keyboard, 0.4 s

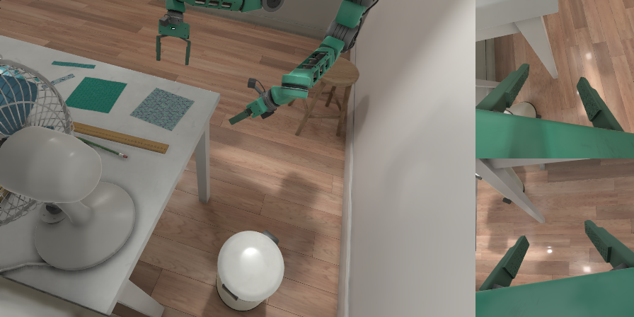R -211 633 935, -8 84 -54, -100 -4 8, 104. L 66 668 673, -60 77 21, 58 25 78, 88. Base. Camera 1356, 7 81 58, 100 -9 0

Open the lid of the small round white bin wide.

R> f36 L> f37
